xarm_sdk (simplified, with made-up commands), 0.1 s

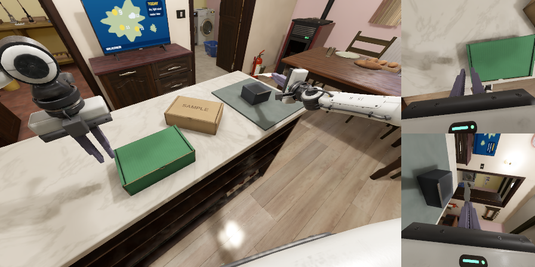R 715 -525 1044, 98 -14 -14, 14 -2 99, 0. L 453 186 1003, 0 0 -100, 33 -94 0, 18. Base. Head -14 46. Camera 148 -20 1346, 68 -17 -72, -25 -97 0
right.set_servo_cartesian([715.2, -525.3, 1044.5, 98.0, -0.2, 81.7])
right.set_gripper_position(2)
left.set_servo_cartesian([453.3, 186.1, 1002.5, -180.0, -0.1, 19.2])
left.set_gripper_position(117)
base.move(0.0, 0.0, 0.0)
head.move(-14.2, 45.8)

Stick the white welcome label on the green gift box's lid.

right.set_servo_cartesian([715.2, -525.2, 1044.1, 98.0, -0.2, 81.7])
right.set_gripper_position(3)
left.set_servo_cartesian([453.4, 185.9, 1002.4, -180.0, -0.1, 19.2])
head.move(-14.0, 45.8)
